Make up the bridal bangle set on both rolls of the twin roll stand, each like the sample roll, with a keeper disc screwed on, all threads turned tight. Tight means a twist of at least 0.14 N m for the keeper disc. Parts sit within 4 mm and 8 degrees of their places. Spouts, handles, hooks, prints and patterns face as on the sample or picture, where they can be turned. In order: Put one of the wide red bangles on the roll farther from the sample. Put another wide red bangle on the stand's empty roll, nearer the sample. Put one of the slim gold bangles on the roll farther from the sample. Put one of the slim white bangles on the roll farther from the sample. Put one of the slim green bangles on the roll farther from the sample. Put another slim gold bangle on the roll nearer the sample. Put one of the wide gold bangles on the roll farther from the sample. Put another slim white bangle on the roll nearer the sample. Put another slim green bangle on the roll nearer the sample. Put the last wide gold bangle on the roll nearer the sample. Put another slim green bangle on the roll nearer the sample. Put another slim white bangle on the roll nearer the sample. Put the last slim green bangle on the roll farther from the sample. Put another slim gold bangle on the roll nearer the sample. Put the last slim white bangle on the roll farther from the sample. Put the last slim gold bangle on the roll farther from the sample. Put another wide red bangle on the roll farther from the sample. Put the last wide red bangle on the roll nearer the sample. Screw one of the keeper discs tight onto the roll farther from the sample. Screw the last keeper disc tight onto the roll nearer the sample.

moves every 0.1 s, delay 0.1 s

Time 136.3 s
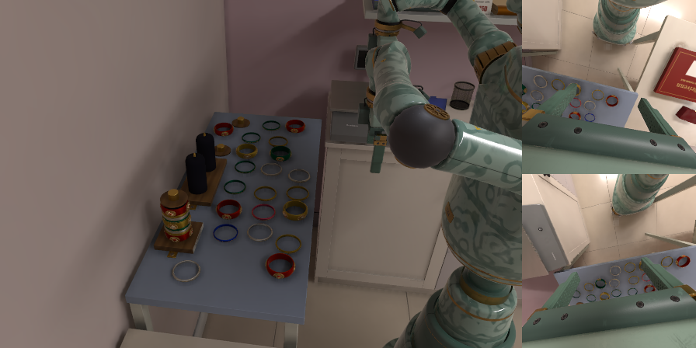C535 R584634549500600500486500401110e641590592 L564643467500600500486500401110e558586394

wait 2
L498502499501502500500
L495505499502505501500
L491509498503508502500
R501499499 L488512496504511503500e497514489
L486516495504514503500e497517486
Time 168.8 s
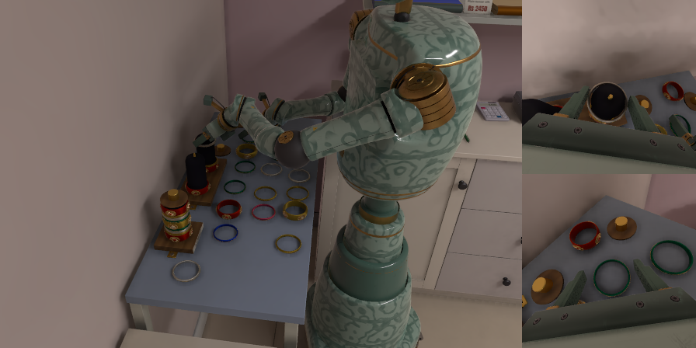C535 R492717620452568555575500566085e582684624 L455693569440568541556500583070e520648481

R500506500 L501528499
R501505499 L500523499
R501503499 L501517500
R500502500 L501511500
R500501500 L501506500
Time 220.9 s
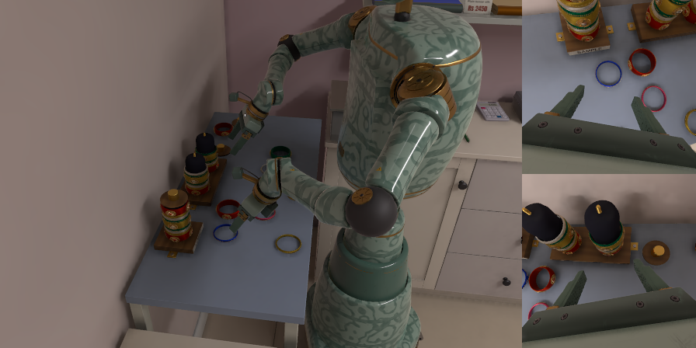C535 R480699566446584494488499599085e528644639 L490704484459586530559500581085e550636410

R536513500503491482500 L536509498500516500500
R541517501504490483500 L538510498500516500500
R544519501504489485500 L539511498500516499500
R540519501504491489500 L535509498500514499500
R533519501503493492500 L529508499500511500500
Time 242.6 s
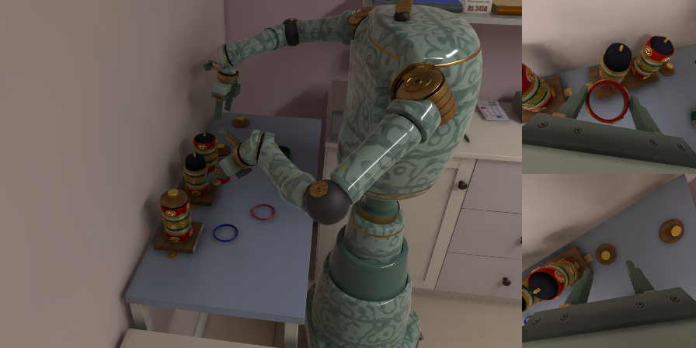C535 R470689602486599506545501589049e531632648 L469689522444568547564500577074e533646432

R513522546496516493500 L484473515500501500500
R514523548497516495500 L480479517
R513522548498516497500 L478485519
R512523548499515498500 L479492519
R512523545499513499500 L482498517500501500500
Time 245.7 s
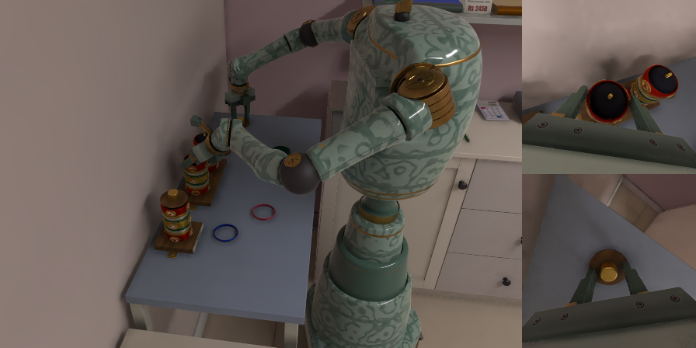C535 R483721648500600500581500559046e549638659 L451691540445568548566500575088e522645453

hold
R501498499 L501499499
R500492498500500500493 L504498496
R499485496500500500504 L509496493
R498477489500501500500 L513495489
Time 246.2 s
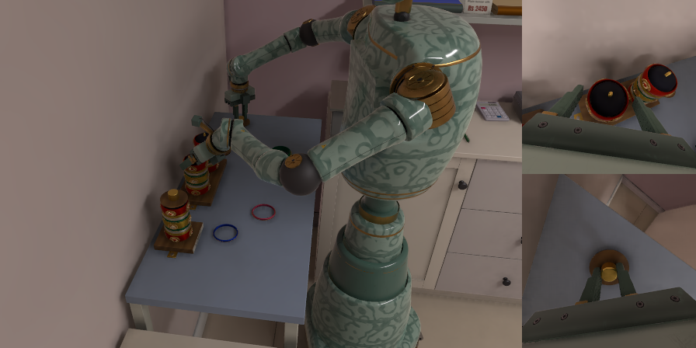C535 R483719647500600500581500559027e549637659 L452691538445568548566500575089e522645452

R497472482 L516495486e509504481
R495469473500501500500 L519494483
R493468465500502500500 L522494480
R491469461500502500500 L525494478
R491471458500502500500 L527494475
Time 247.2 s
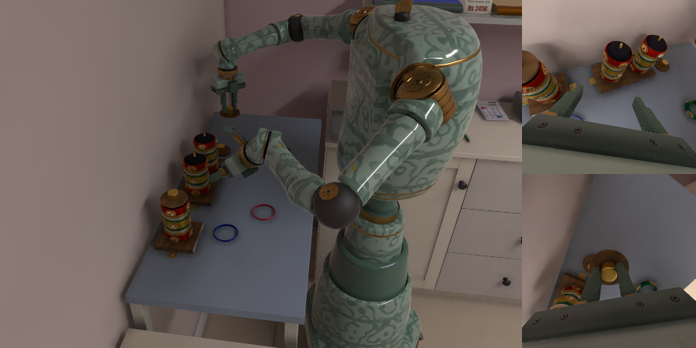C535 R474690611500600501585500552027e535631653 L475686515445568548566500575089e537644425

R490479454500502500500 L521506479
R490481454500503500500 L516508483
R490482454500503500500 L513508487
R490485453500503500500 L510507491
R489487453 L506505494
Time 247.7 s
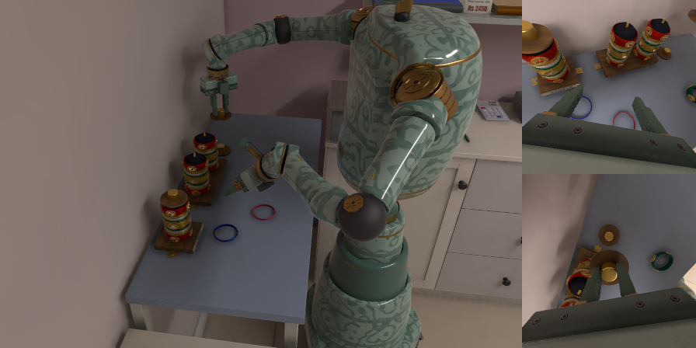C535 R468680586500600500588500548027e521628639 L485690505445568548566500575089e547643415

R489491452499502500500 L503503496
R490495452499502501500
R492501460500502501500
R493504469
R495505479
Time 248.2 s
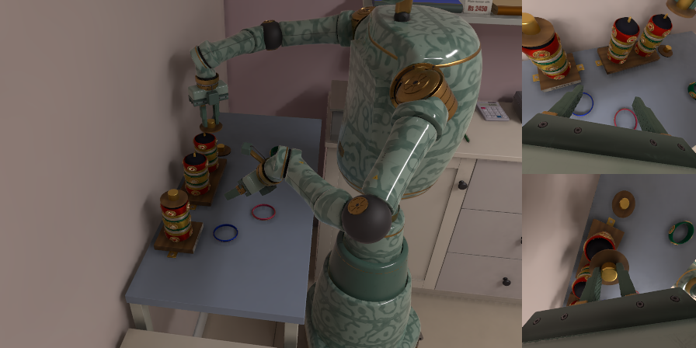C535 R462678563500600501590500544027e510625619 L486691504445568548566500575089e549643414

R498505486
R500503493
hold
hold
R498499505500501500500
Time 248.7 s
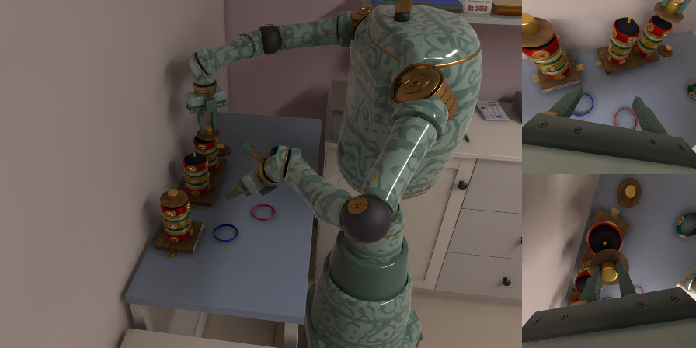C535 R461679557500600500590500544027e509626612 L486691504445568548566500575089e549643414

R496499509
R494500513
R493500515
R493501517
R493503516
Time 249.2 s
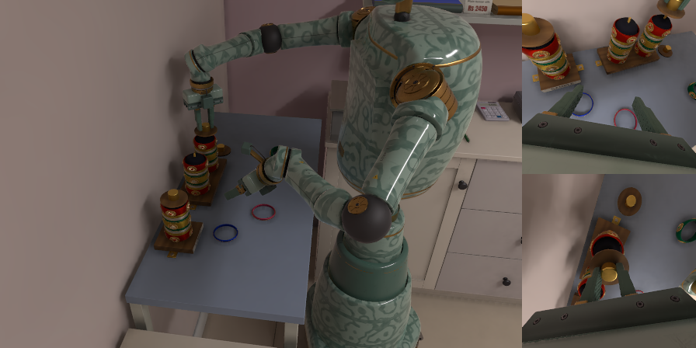C535 R458679563500600500590500544027e509626614 L485691504445568548566500575089e549643414

R496506511
R499509504
R500509500
R500506499
R500504500
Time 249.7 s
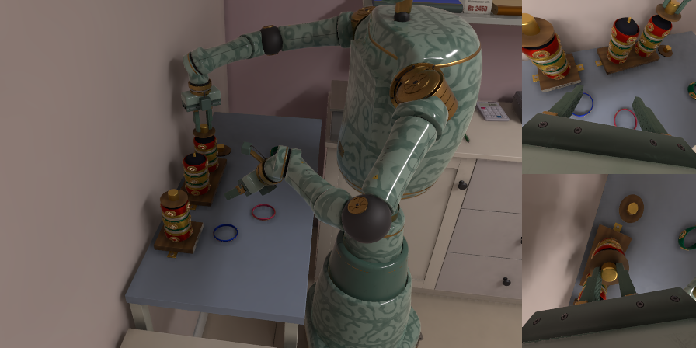C535 R457684567500600500590500544027e510628616 L485691504445568548566500575089e549643414

R501503500
R501503501
hold
R500501501
hold
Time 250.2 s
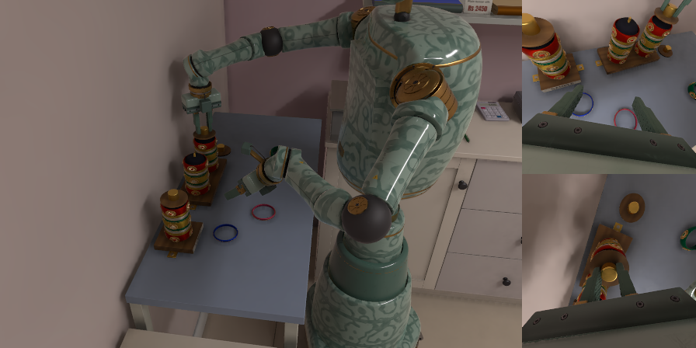C535 R457685567500600500590500544027e510630616 L485691504445568548566500575089e549643414

hold
hold
R500500500500507500500
R500500500500517500500
R501500500500532500500
R501500500500545500500
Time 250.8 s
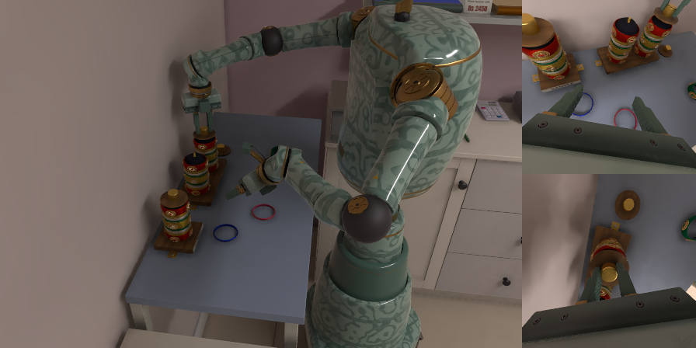C535 R457685567500600500594500533027e510629616 L486691504445568548566500575089e549643414

R500500500499550500500
R500499500499551500500
R499499500500551500500
R499499500500551500500
R499499500500551500500
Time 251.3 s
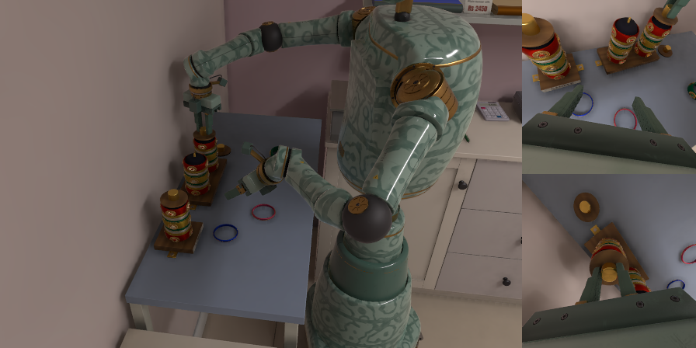C535 R457685567500600500579500439027e510626616 L486691504445568548566500575089e549643414

R499499500500551500500
R498499500500551500500
R498499500500551501500
R498499500500551501500
R498499500500551500500
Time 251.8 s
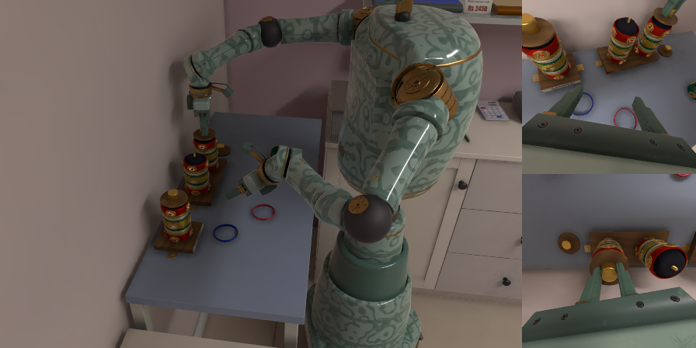C535 R457685566500600500497500400027e509622616 L486691504445568548566500575089e549643414

R498499500500551500500
R498499500500551501500
R498499501500551501500e498487499
R498499501500550501500
R499499501500551500500
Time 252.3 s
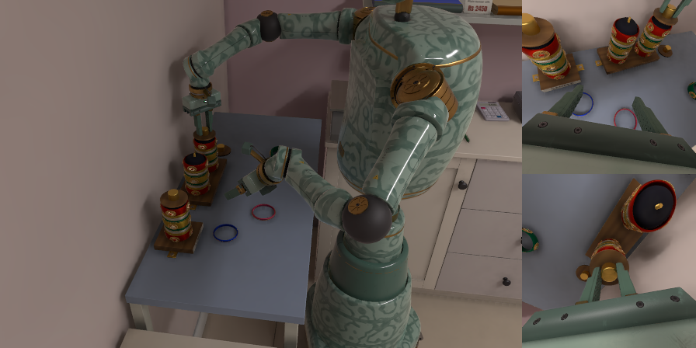C535 R457685566500600500417500445027e508617616 L486691504445568548566500575089e549643414

R499499501500544500511
R499499501500508500500
R500499501500467501500
R501499500500448501500
R501499500501444500500
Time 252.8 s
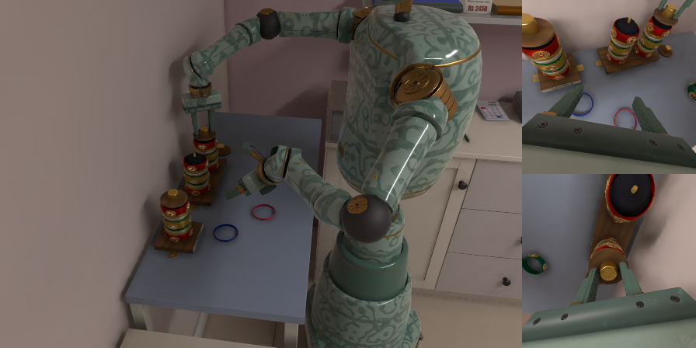C535 R457685567500600499411500455038e508615616 L485691504445568548566500575089e549643414

R500500500501444500500
R500500500500445500500
R501500500500445500500
R501499500500445500500
R501500500500444500500
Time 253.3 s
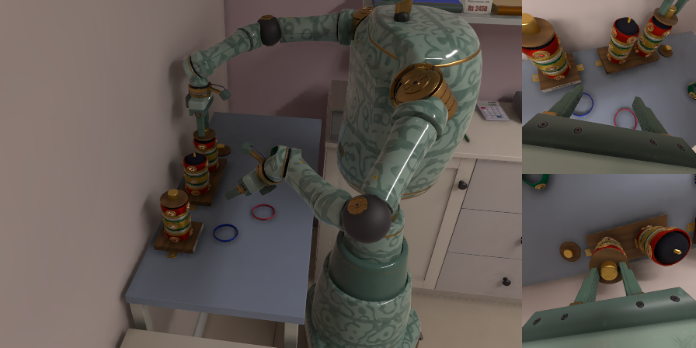C535 R457685566500600500492500400038e509621616 L485691504445568548566500575089e549643413

R500500500500444501500
R500500500500444501500
R501499500500444500500
R501500500500444500500
R500500500500445500500
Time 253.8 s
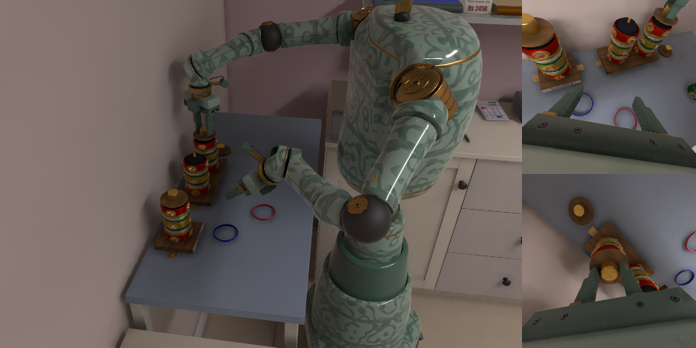C535 R457685566500600500582500443038e510626616 L486691504445568548566500575089e549643413

R500500500500445500500
R501500500500452501484
R501500500500491501500
R500499500500532500500
R500499500500552500500e498488502
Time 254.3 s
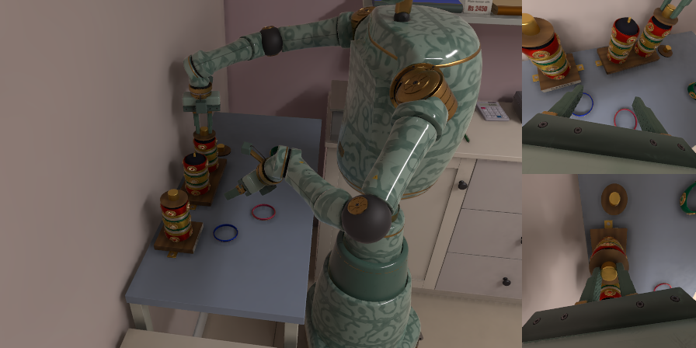C535 R457685566500600500600500505027e510629616 L486691504445568548566500575089e549643413

R500499500500556500500
R500499500500556499492
R500499500500556499500
R500499500500555500500
R500499500500555500500
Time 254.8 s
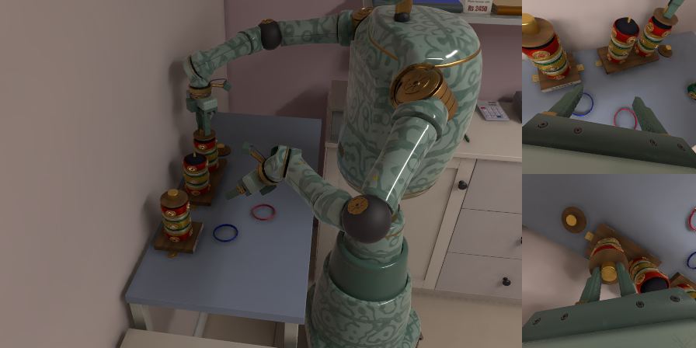C535 R457685566500600500549500413027e509624616 L486691504445568548566500575089e549643413

R500499500500555500500
R500499500500556500500
R500498500500555500500
R500498500500555500500
R500498500500556500500
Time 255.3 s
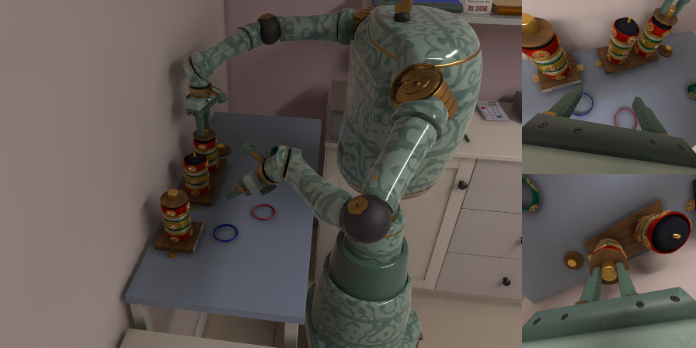C535 R457686566500600500451500413027e509620616 L486691504445568548566500575089e549643413

R500498500500556500500
R500498500500555500500
R500498500500551500500
R500498500500532500500
R500498500500512500500
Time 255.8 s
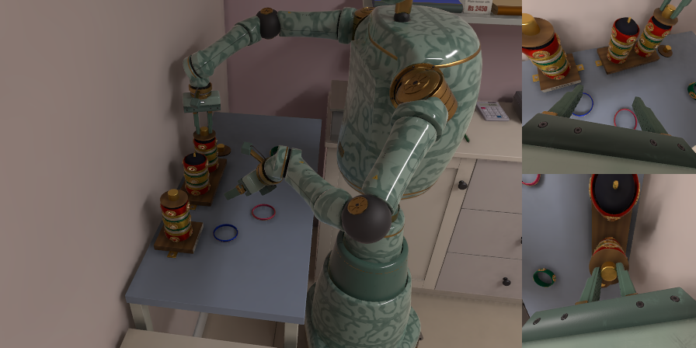C535 R457686566500600500400500492027e508615616 L486691504445568548566500575089e549643413

hold
hold
R500498500500477500511
R500498500500454501500
R501500500500445500500
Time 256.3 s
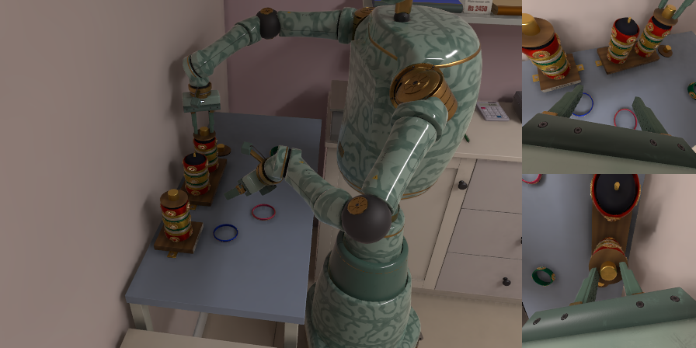C535 R457685566500600500403500474038e508615615 L485691504445568548566500575089e549643413

R501500500500445500500
R501500500500445500500
R501500500500444501500e501506502
R501500500500444501500
R501500501501444500500
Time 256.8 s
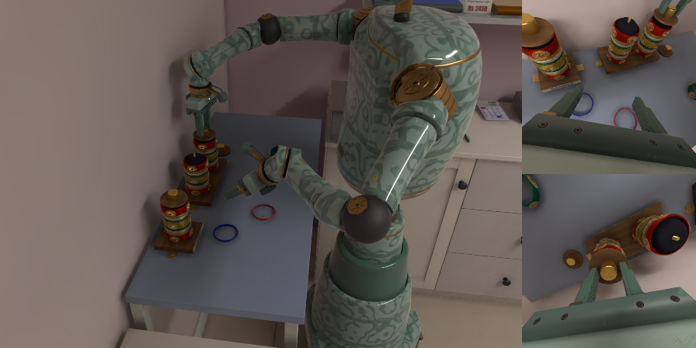C535 R457685566500600500463500407038e509620616 L486691504445568548566500575089e549643413

R500500501501445500500
R500500500500445500500
R501500500500444500500
R501500500500444500500
R501500500500445500500
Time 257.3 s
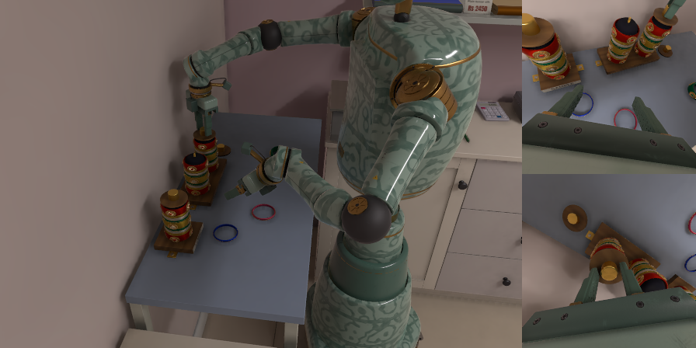C535 R457685567500600500569500427038e509624616 L485691504445568548566500575089e549643413

R500499500500445501500
R500500500500444501500
R500500500500452500484
R501500500500490500500
R501499500500532500500
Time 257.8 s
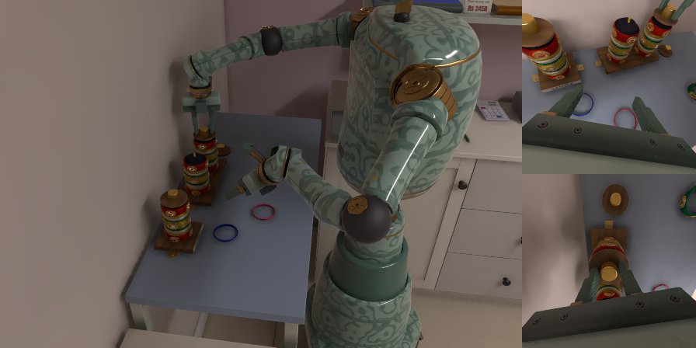C535 R457685566500600500600500509027e510629616 L486691504445568548566500575089e549643413

R501499500500552500500
R500499500500556500500
R500499500500556500493
R500499500500555500500
R500499500500555500500
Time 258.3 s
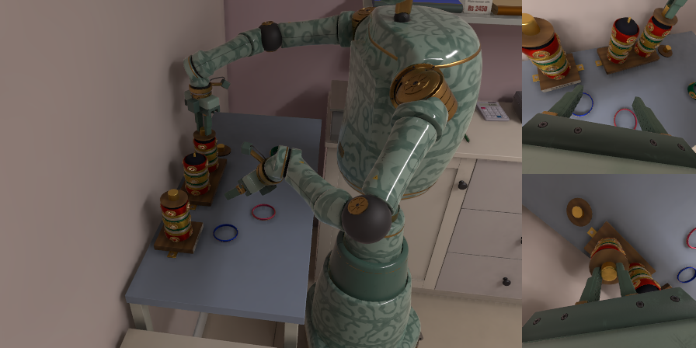C535 R457685566500600500566500425027e510626616 L486691504445568548566500575089e549643413

R500499500500555500500
R500499500500556500500
R500498500500556500500e498487499
R500498500500556500500
R500498500500555500500
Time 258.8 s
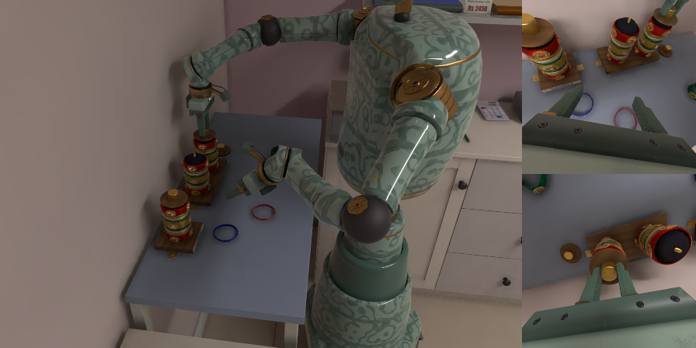C535 R457686566500600500479500402027e509621616 L486691504445568548566500575089e549643413

R500498500499555500500
R500498500499555500500
R500498500500555500500
R500498500500548500511
R500498500500510500500
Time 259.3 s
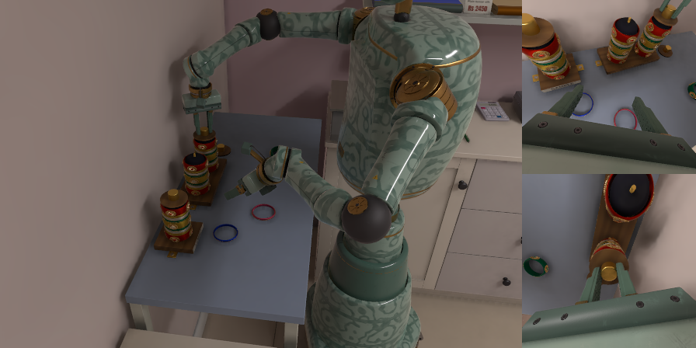C535 R457686566500600500403500477029e508616616 L486691504445568548566500575089e549643413

R501499500500468500500
R501501501500448500500
R501500501500444501500
R501500500500444501500
R500500500501445500500
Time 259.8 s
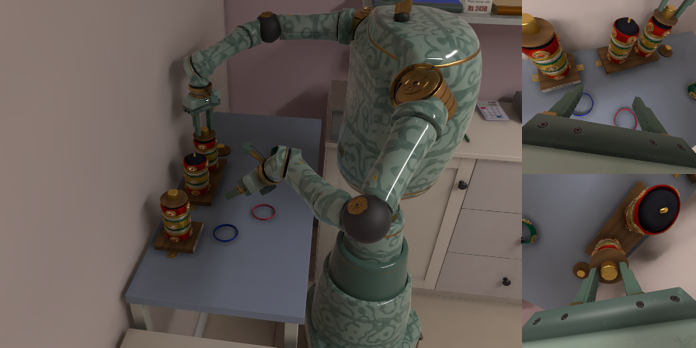C535 R457685567500600500429500430038e509618616 L485691504445568548566500575089e549643413

R500500500501445500500
R501500500500445500500
R501500500500444500500
R501500500500444500500e501505500
R500499500500445500500
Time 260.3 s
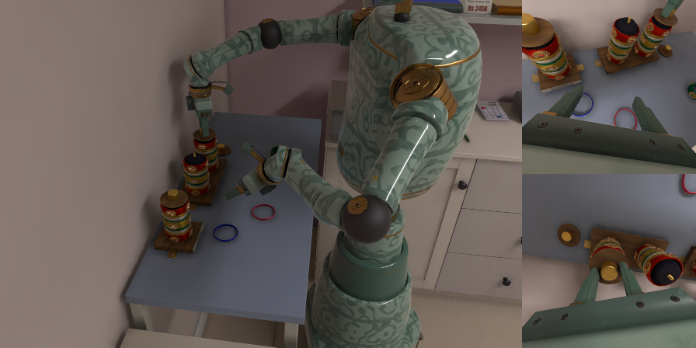C535 R457685566500600500534500406038e509623616 L486691504445568548566500575089e549643413

R500499500500445501500
R501500500500444501500
R501500501500445500500
R501500500500445500500
R500500500500445501500
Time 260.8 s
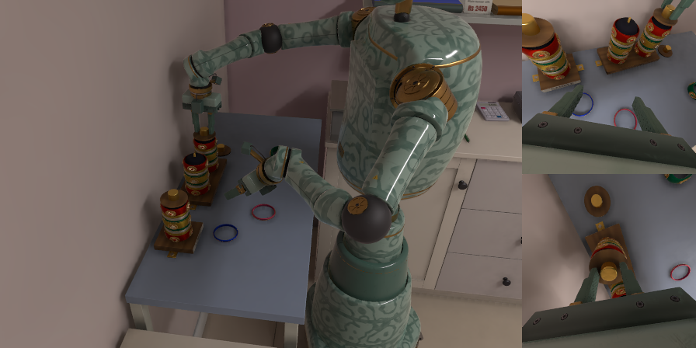C535 R457685567500600500598500480038e510627616 L486691504445568548566500575089e549643413

R500500500500444501500
R500499500500448500500
R501500500501468500500
hold
R500499500500498500500
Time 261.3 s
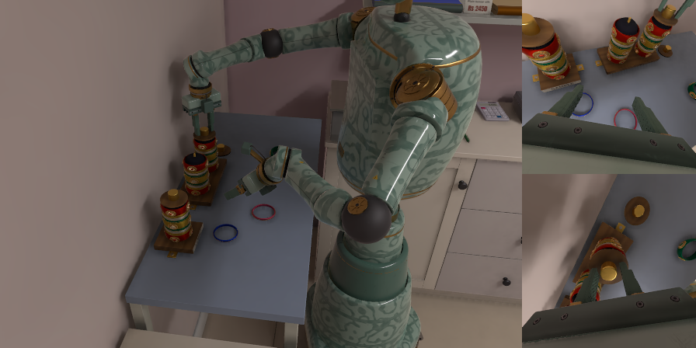C535 R457685566500600500582500557038e510631615 L485691504445568548566500575089e549643413

hold
hold
R500499500500523500484
R500499500500546500500
R501500500500556500500
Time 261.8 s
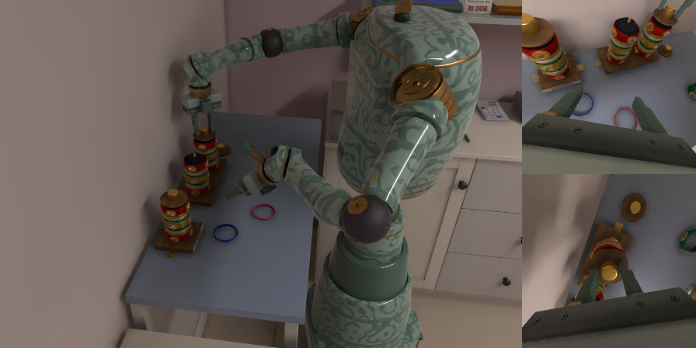C535 R457685566500600500592500538027e510630615 L486691504445568548566500575089e549643413

R501500500500556500500
R500500500500555500500
R500500500500555500493
R500500500500555500500
R500499500500556500500
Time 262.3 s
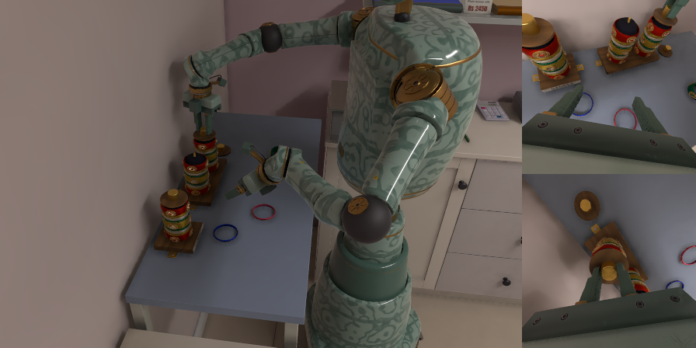C535 R457685566500600500580500440027e510626616 L486691504445568548566500575089e549643413

R500499500500556500500
R500499500500556500500
R500499500500555500500
R500499500499555500500
R500499500499555500500
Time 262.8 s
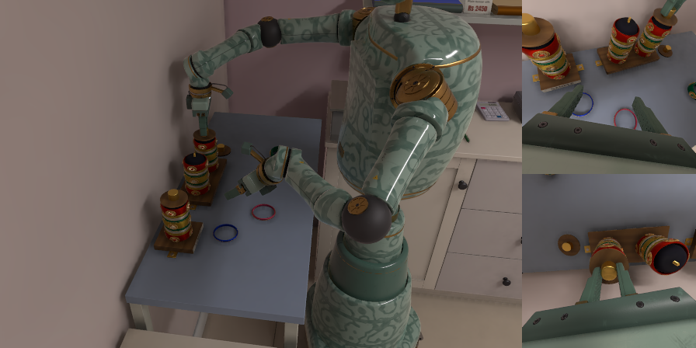C535 R457685566500600500490500401027e509622616 L486691504445568548566500575089e549643413

R500499500500556500500e498487498
R500499500500556500500
R500499500500556500500
R500499500500555500500
R500499500500548500511
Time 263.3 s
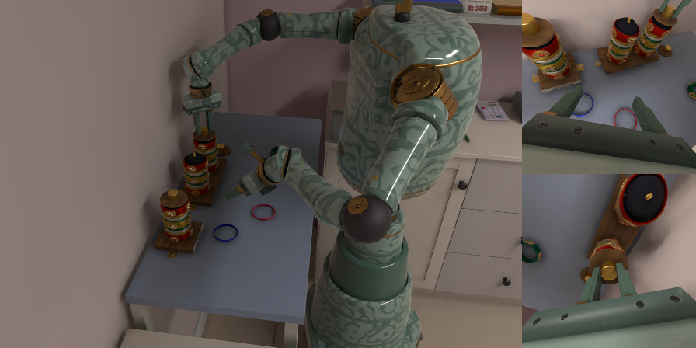C535 R457685566500600500409500459027e508616616 L486691504445568548566500575089e549643413

R500499500500509500500
R500499500500468500500
R501500500500449500500
R501500500500445500500
R501500501500444500500
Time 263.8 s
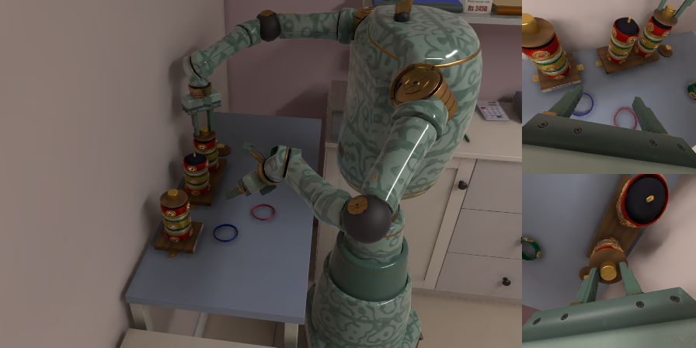C535 R457685566500600500422500438038e508617616 L486691504445568548566500575089e549643413

R500499501500444500500
R500500500500444501500
R501500499500445501500
R501500500500445500500
R501500500500444500500
